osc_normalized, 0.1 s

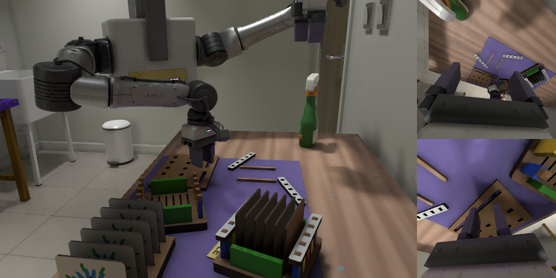R 463 -1 78, 0 0 -100, 33 -94 0, 29. L 450 340 378, 0 0 -100, 95 -31 0, 94. Base. Camera 1218 -311 413, -87 38 -32, 41 91 -3

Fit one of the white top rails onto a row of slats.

[-0.023, 0.054, -0.005, -0.001, 0.000, -0.111, 0.38, 0.000, 0.000, 0.000, 0.000, 0.000, 0.000, -1.00, 0.000, 0.000, 0.000]
